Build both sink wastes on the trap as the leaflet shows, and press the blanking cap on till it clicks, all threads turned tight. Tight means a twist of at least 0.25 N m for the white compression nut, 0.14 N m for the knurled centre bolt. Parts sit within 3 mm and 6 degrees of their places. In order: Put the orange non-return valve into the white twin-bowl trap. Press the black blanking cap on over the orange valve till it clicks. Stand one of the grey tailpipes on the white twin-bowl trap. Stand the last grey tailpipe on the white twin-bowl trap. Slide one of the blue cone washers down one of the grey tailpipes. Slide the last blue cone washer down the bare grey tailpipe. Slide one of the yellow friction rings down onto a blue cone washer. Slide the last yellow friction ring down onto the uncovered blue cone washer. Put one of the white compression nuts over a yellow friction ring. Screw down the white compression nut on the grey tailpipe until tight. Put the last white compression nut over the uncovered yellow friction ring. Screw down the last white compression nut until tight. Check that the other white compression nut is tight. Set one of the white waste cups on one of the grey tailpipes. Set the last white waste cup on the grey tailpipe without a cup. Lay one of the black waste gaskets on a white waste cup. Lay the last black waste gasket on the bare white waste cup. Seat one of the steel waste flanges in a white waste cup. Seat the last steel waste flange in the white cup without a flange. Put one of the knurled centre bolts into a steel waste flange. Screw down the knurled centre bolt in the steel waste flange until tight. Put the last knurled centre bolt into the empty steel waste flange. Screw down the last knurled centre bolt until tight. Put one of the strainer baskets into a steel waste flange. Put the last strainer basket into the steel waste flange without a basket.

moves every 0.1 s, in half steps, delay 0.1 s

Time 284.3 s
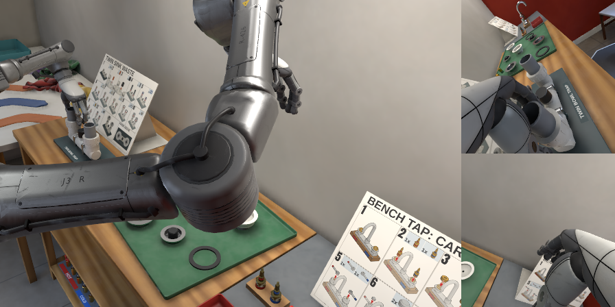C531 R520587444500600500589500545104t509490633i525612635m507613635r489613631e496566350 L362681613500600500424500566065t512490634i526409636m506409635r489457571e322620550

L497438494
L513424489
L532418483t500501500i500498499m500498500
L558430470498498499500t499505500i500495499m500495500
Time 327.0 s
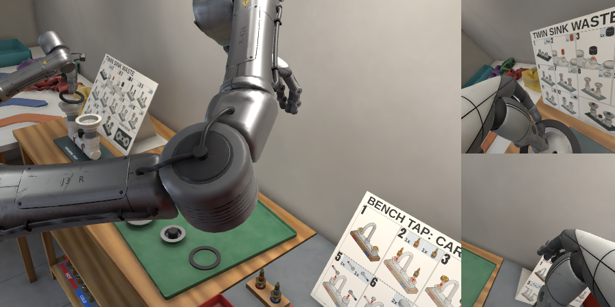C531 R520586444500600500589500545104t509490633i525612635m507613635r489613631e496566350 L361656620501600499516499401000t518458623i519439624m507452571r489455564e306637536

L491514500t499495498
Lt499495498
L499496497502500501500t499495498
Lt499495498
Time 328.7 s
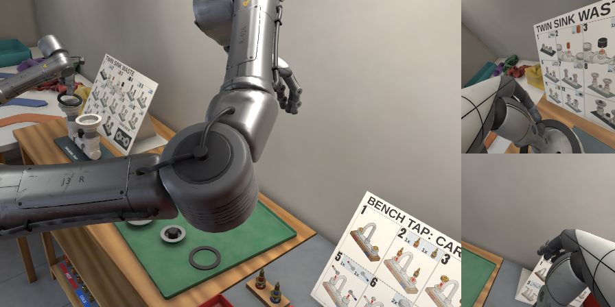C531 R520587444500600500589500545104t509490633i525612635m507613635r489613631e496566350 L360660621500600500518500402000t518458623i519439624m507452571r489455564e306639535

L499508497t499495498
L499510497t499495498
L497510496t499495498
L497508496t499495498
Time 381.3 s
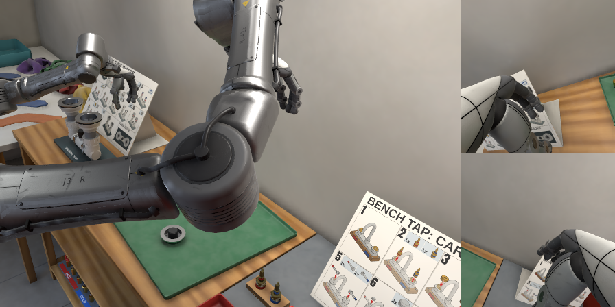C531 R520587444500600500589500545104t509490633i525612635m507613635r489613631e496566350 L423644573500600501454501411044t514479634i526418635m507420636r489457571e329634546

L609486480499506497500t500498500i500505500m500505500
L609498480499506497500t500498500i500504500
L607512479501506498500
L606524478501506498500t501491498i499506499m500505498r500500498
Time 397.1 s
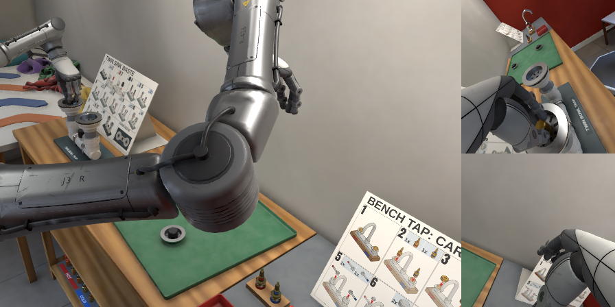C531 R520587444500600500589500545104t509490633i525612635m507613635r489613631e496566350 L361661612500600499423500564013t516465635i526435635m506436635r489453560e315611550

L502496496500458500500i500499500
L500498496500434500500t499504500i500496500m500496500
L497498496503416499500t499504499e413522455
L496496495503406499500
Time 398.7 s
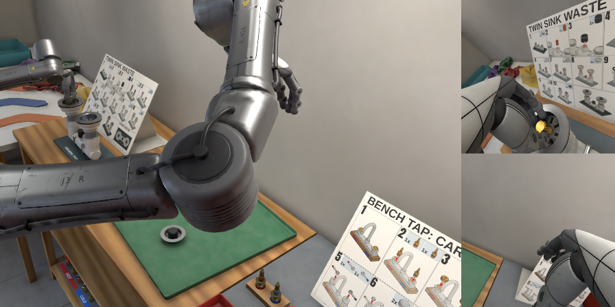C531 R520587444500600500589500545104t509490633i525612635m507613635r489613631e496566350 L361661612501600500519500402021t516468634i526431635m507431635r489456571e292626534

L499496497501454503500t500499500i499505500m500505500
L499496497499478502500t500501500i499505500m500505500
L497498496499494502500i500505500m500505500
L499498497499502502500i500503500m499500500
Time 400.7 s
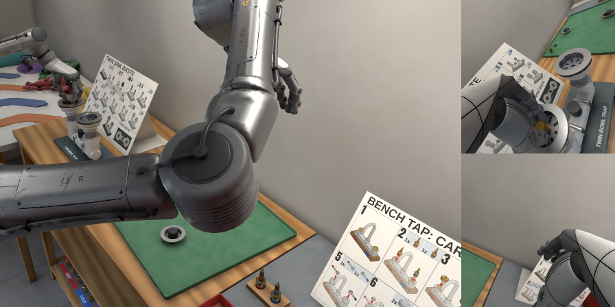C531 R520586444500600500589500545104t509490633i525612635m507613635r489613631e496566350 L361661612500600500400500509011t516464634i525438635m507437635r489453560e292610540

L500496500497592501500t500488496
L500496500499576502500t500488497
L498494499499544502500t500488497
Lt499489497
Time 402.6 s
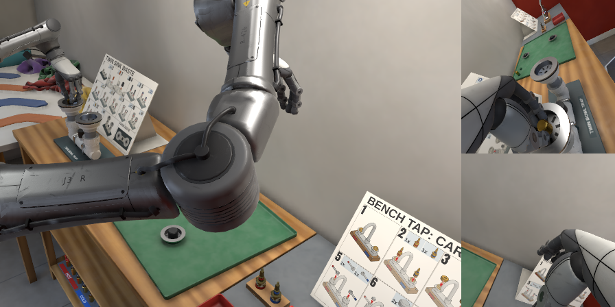C531 R520587444500600500589500545104t509490633i525612635m507613635r489613631e496566350 L361661613499600500410499544016t516467634i526434636m507435635r489453560e306609547

L498496495501402498500t500500499i500497500m500498500r500501502
L500496496501402498500t500499500m500497500r500502505
L500498496501402498500r500501506
L500500496502400496500t500500501r500501506
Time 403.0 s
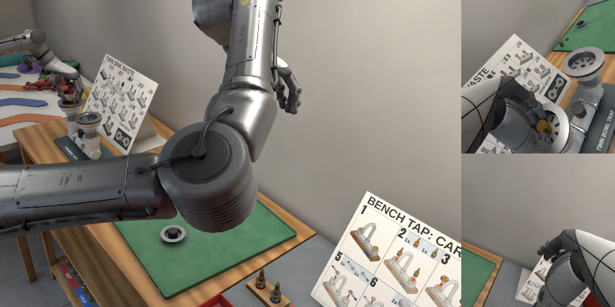C531 R520586444500600500589500545104t509490633i525612635m507613635r489613631e496566350 L361660612499600499403498477022t515469633i526431635m507431635r489454562e288608537

L500498496504402497500r500501505
L501498494503404499500r500502504e494536485
L502498496503402499500r500501503
L501498498503400499500
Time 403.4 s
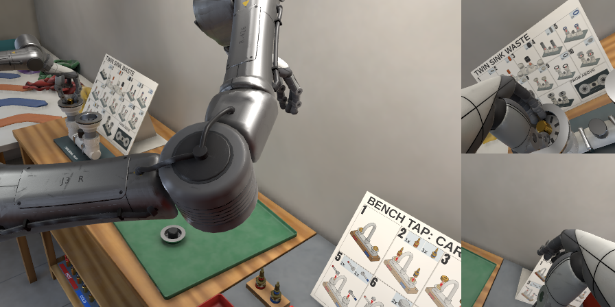C531 R520586444500600500589500545104t509490633i525612635m507613635r489613631e496566350 L361661612500600499441499419023t515469634i526430635m507430635r489456569e281610531

L501498498502400501500r500500501
L501496498502402501500t500498500i500502500m500502500
L499496497502412501500t501495500i500505500m500505500e564520537
L499496497501424503500t501495500i500505500m500505500
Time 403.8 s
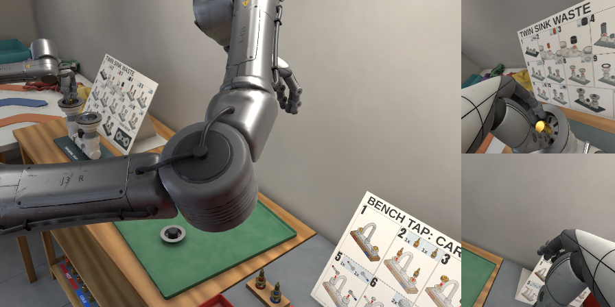C531 R520587444500600500589500545104t509490633i525612635m507613635r489613631e496566350 L361661612501600499508499400022t515468634i526431635m507430635r489456571e289619535

L499496497501450503500t500499500i500506500m500505500
L499496497501474503500i500506500m500505500
L497498496i500506500m500501500
L497498496499500502500i500506500
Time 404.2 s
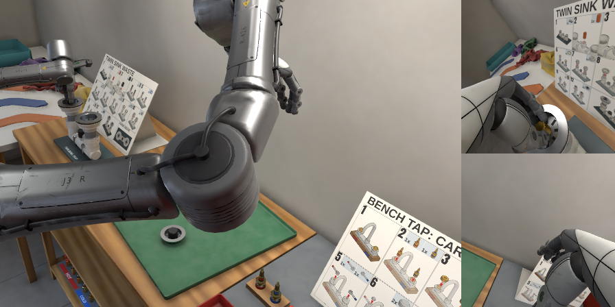C531 R520587444500600500589500545104t509490633i525612635m507613635r489613631e496566350 L361660612501600501545500411014t516467635i526438636m507435636r489456571e298621539

L498498495500508500500t501494499i499502499m500503499
L498498495500516500500t501489497i499503498m499506498r500500498
L498498495500536500500t501487496i498505497m499507497r500500497
L499498497500556500500t501487496i498507497m499507497r500500497
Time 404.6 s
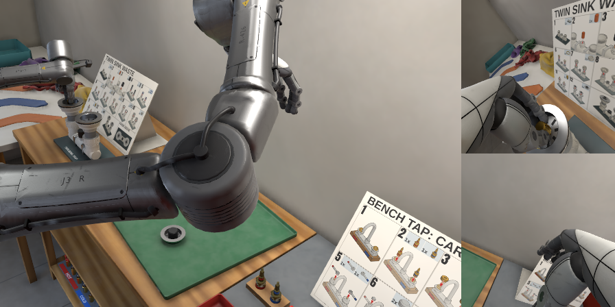C531 R520587444500600500589500545104t509490633i525612635m507613635r489613631e496566350 L361661612500600500541500409012t516465634i526439636m507436636r489456571e297621539

L497498496500576500500t501487496i498508497m500508497r500500497e446474473
L497498496500592500500t501486496r500500497
L497498496501598498500t501486496r500500497
L496496498501600498500t501486496r500500497
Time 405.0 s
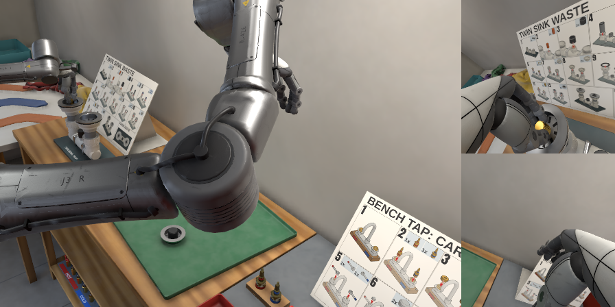C531 R520586444500600500589500545104t509490633i525612635m507613635r489613631e496566350 L361661612499600499490499400010t516465634i526439635m506437636r489456567e286616534

L496498498501600498500t501486496r500499497
L496498498499600497500t501486496r500499497
L496498500499600497500t501486496r500499497e519466524
L497498501501598498500t500486496r500499498
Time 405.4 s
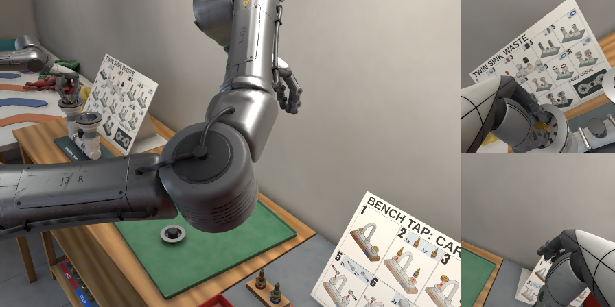C531 R520587444500600500589500545104t509490633i525612635m507613635r489613631e496566350 L361661612499600499427499432010t516464634i526440635m507437636r489455563e281605532

L497498501501600498500t500486496
L499498502498600499500t500486496r500498499
L499498502498600499500t500486496
L499496502500600500500t500486496
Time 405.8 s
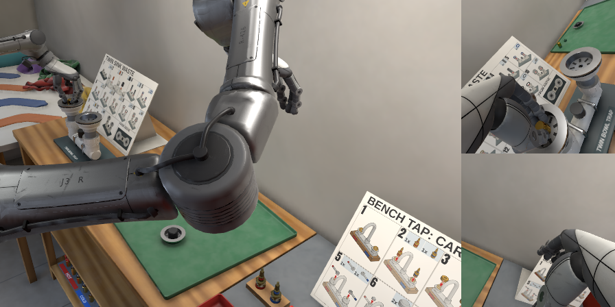C531 R520586444500600500589500545104t509490633i525612635m507613635r489613631e496566350 L361661612500600500400500496010t516465634i526439635m507437636r489454561e291606540

L499496502500594500500t500486496
L499496502500582500500t500487496m500508496
L500496500499550502500t500487496
Lt500487496
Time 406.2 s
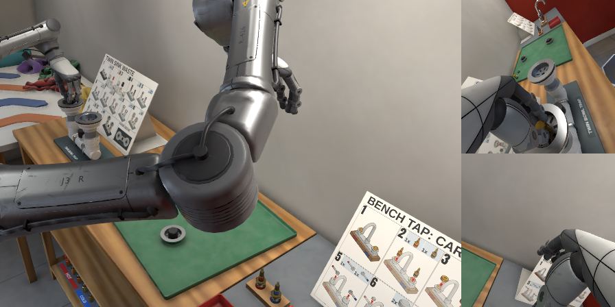C531 R520587444500600500589500545104t509490633i525612635m507613635r489613631e496566350 L361661612501600500419501559010t516464634i526439636m507436636r489453560e311608550

Lt500487496
Lt500487496
L499498497500500500500t500487496
Lt500487496
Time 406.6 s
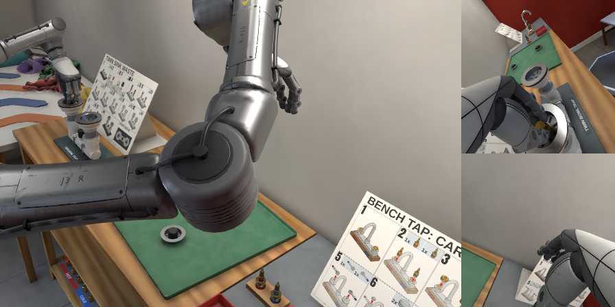C531 R520586444500600500589500545104t509490633i525612635m507613635r489613631e496566350 L361661612500600499424501565010t516464634i526439636m507436636r489453560e314607551

Lt500487496
Lt499487496
Lt500489497i498507498m499507497
L501496498t500495499i499503499m500503499
L502496501502498501500t500501500i500499500m501500500
L502494501503494499500m500499500
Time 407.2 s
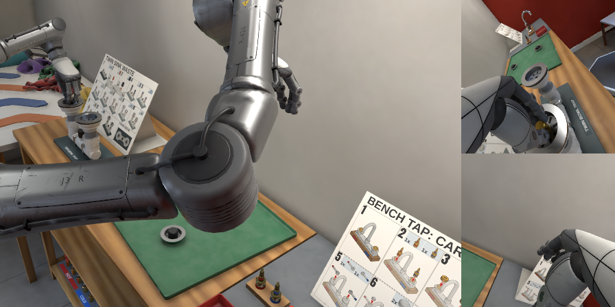C531 R520586444500600500589500545104t509490633i525612635m507613635r489613631e496566350 L361661612500600499424501565011t516465634i526439636m507436636r489453560e314607551

L501494498501490498500t500501500
L499496497500468500500i500500499m500499500
L499496497500442500500t500502500i500499500m500497500
L497496496500422500500t499505499i499495499m500494499r500501502
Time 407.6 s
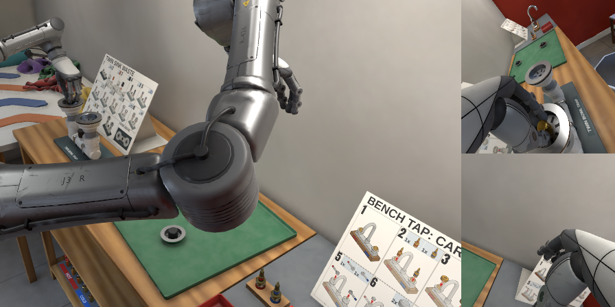C531 R520587444500600500589500545104t509490633i525612635m507613635r489613631e496566350 L361661612500600499417500556015t516467635i527436636m507435636r489453560e311607550

L496496495501408498500i499493499r500503506
L497496494503402499500t500502500i499495500m500497500r500503507
L498496495503402499500t500499500r500502507
L500498496501404498500r500501505
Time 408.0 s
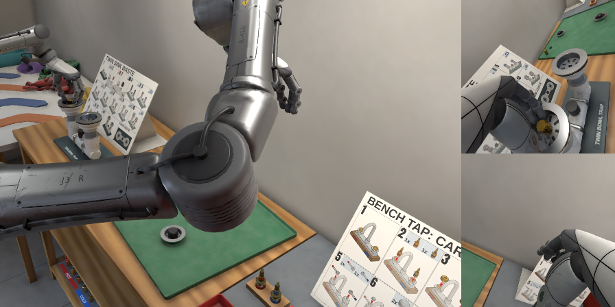C531 R520586444500600500589500545104t509490633i525612635m507613635r489613631e496566350 L361661612499600499400499497025t515471634i526430635m507430635r489456565e292605540

L502498496502406496500i500501500
L503498495504404497500r500500502e470522472
L501498494504404497500
L502498496504402497500
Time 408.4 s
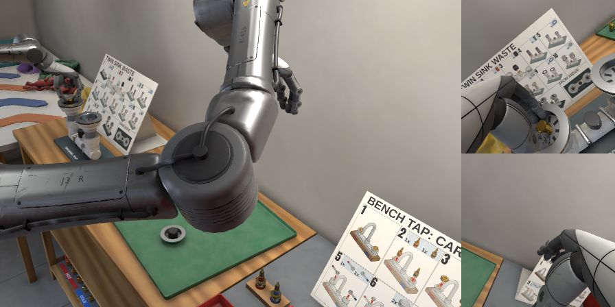C531 R520587444500600500589500545104t509490633i525612635m507613635r489613631e496566350 L361661612499600499425498434024t515469634i525430636m507429635r489457570e281602533

L501498498503402499500
L501498498502400501500
L501498498502400501500i500502500m500501500
L501496498502408501500t500497501i500505500m500505500
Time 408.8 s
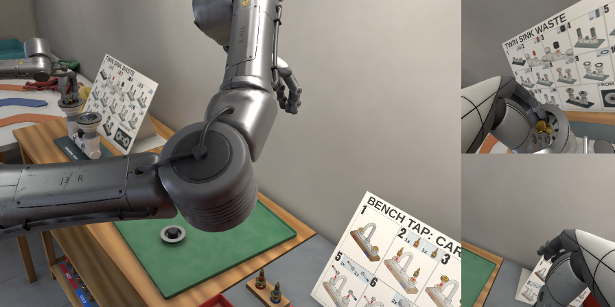C531 R520586444500600500589500545104t509490633i525612635m507613635r489613631e496566350 L361661612501600499486499401024t515469634i525430636m507429635r489457571e284612533

L499496497501420503500t501496501i500506500
L497496496501442503500t501496500i500506500m500506500
L497496496501468503500t501494500i500506500m500506500
L497498496499488502500t500499500i500506500m500501500
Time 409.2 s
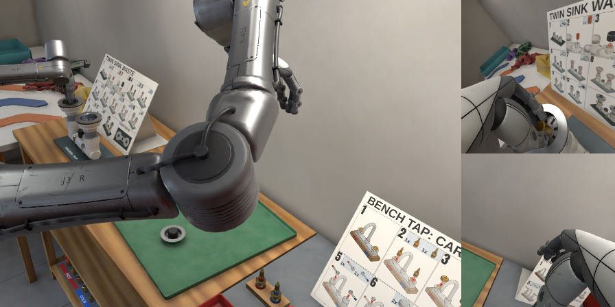C531 R520587444500600500589500545104t509490633i525612635m507613635r489613631e496566350 L361661612501600500541500409015t516466635i526436636m507434636r489457571e296618539

Lt500498499i500502499m499502499
L499498497500504500500t501492497i499504498m499504497r500500499
L499498497500512500500t501487496i498506497m499507497r500500497
L499496497500530500500t501488497i499505498m500506498
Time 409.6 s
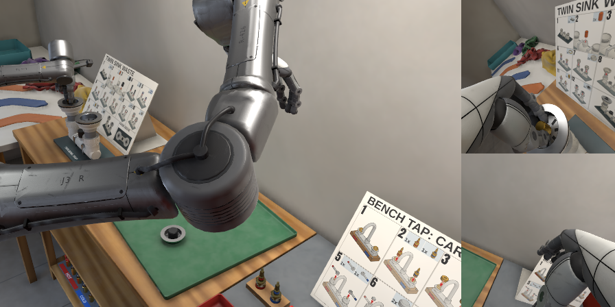C531 R520586444500600500589500545104t509490633i525612635m507613635r489613631e496566350 L361661612500600500545500411013t516466634i526438636m507436635r489457571e297618540

L497496496500550500500t501489497r500500497e461480483
L497496496500572500500t501489497r500500497
L497498496501588498500t501487496i499506498r500500497
L497498496501598498500t501486496m500506497r500500497
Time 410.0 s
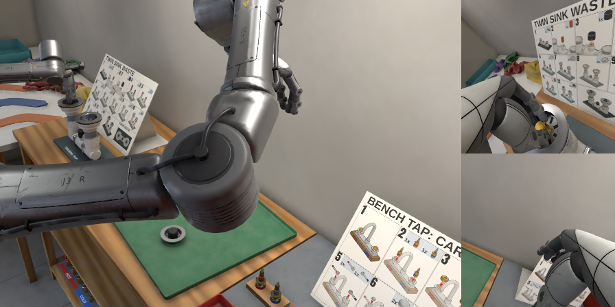C531 R520587444500600500589500545104t509490633i525612635m507613635r489613631e496566350 L361661612500600499513499401011t516465634i526439635m507437635r489456567e289615537

L497498496501600498500t501485496i498507498m500507497r500499497e460456481
L499498497501598498500t501486496r500499497
L498498499501596498500t501486496r500499497
L496498500501594498500t501486495r500499498e511462517
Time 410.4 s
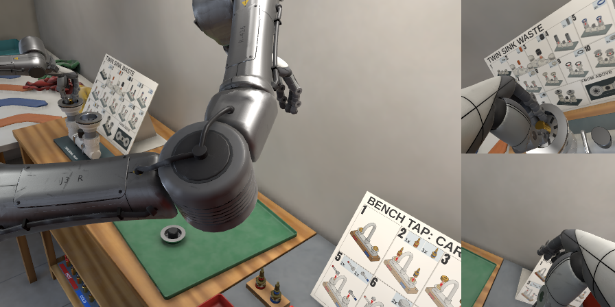C531 R520586444500600500589500545104t509490633i525612635m507613635r489613631e496566350 L361661612499600499445499417011t516464634i526439635m507436635r489456563e281606532

L497498501501592498500t501486495
L497498501498594499500t501486495m499507497r500498499
L497498501498598499500t501486495
L499496502498600499500t501486496
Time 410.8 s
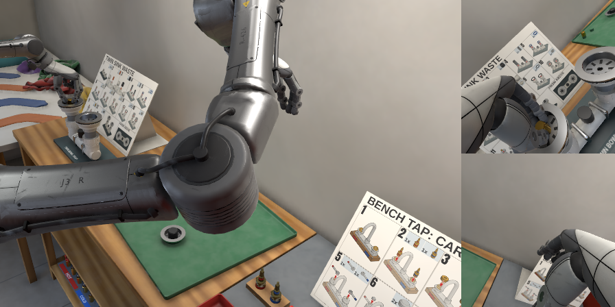C531 R520587443500600500589500545104t509490633i525612635m507613635r489613631e496566350 L361661612499600500405499470011t516464634i526439636m507437635r489454561e285602536

L500496500500600500500t501486496
L500496500500596500500t500486496
L500496500500590500500t500486496
L500496500499568502500t500487496i498508497
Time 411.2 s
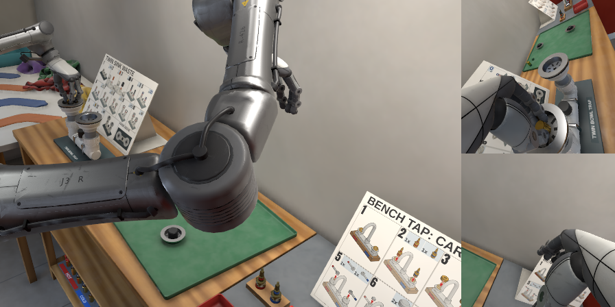C531 R520586444500600500589500545104t509490633i525612635m507613635r489613631e496566350 L361661612500600500408500539010t516464634i526438636m507437635r489453560e303606547

L502496501499534502500t500487496
Lt500487496
L501496498t500487496
L501496498t500487496
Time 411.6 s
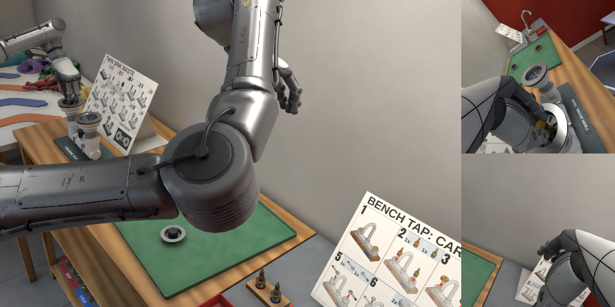C531 R520587444500600500589500545104t509490633i525612635m507613635r489613631e496566350 L361661612500600499424501565011t516464634i526438636m507436635r489453560e314607551

Lt500487496
L501498498500500500500t500487496
Lt500487496
Lt500487496
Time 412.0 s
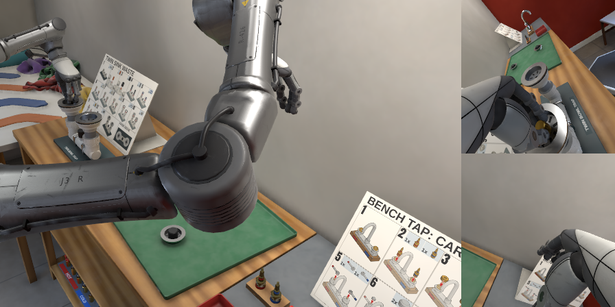C531 R520586444500600500589500545104t509490633i525612635m507613635r489613631e496566350 L361661612500600499424501565011t516464634i526438636m507437635r489453560e314607551

Lt500487496
Lt500492498i499505498m500504499
L501496498t500499500i500501500m500501500
L501494498500496500500t500501500i500499500m500499500
L501494498500492500500
L499494497500480500500t500501500i499500500m500499500
L499494497502456501500i499500500m500498500
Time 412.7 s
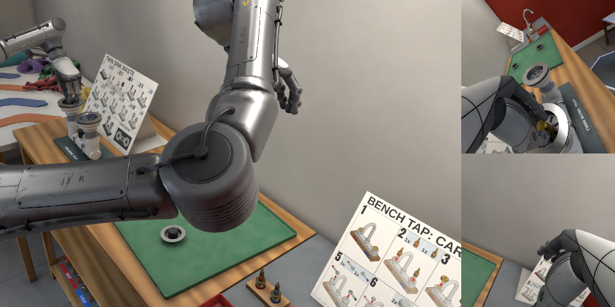C531 R520587444500600500589500545104t509490633i525612635m507613635r489613631e496566350 L361661612500600499423501563014t516466634i526436636m507436635r489453560e314607551

L497496496502432501500t499504500i499497500m500496500
L497498494500414500500i500496499m500496500
L497498494501404498500
L497496496501400498500t500500499m500498500r500501502
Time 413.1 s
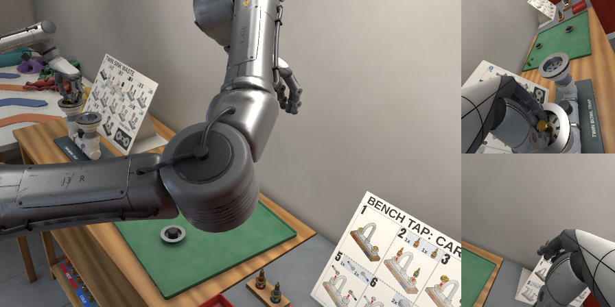C531 R520586444500600500589500545104t509490633i525612635m507613635r489613631e496566350 L361661612499600499403499524020t515469634i525433636m507432635r489453560e299605545

L497498496502402496500t500499500i500498500r500502505e427460458
L500498496502406496500r500501506
L501498494501410498500r500501506e460492469
L503498495503408499500r500501505e477538476
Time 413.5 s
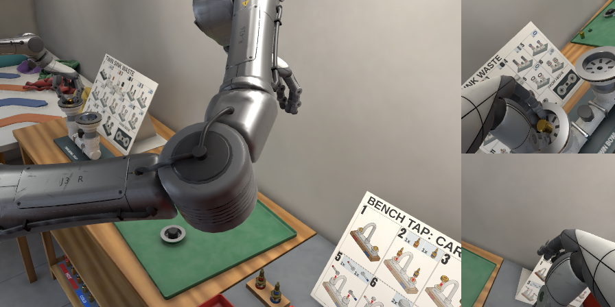C531 R520587444500600500589500545104t509490633i525612635m507613635r489613631e496566350 L360661613499600499411499455023t515469634i526430636m507430635r489455565e283597536

L502500496503404499500r500502504
L502500496503400499500r500501503
L499498497503400499500
L499498497504400500500
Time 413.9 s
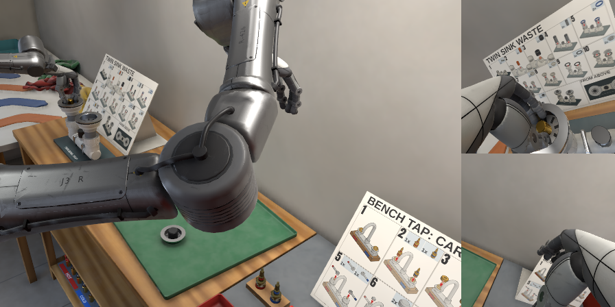C531 R520586444500600500589500545104t509490633i525612635m507613635r489613631e496566350 L361661612500600498458498409023t515469634i526430636m507430635r489457570e281605533

L501498498504404502500t500498500i500503500m500502500
L501498498501412503500t501495500i500506500m500505500
L498498499501428503500i500506500m500505500
L497496496501454503500t501495500i500506500m500505500
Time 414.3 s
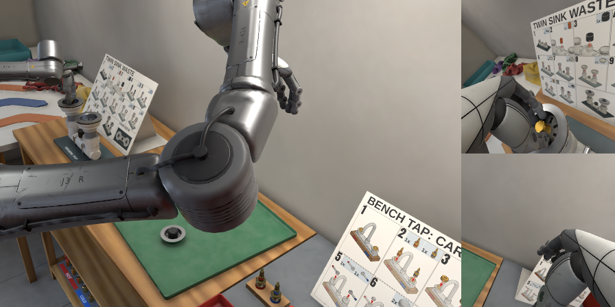C531 R520587444500600500589500545104t509490633i525612635m507613635r489613631e496566350 L361661612501600500525500403019t516467634i526432636m507432636r489456571e291612538

L497496496501476503500t500501500i500506500m500505500
Li500506500m500501500
L499498497500500500500t501495499i499502499m500502499
L499498497500508500500t501488497i499503498m500504498r500500498
